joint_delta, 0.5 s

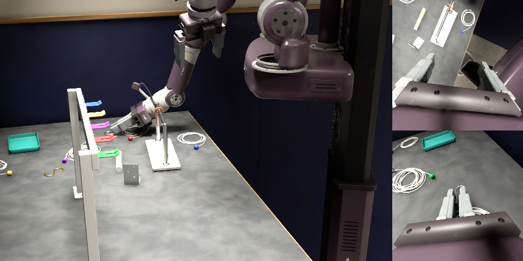R joints 6 63 76 22 151 44 10, 588 -164 919, 84 26 -48, 29 -96 0, 12. L joints 7 -12 15 147 48 35 78, 265 118 1234, 12 -42 -90, -82 -56 15, 94. Torso joints 918. Base. Camera 58 1431 1532, 15 -92 -35, -99 -16 -1

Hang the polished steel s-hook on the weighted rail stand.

R503492525479519493496497 L500500499500499501501500
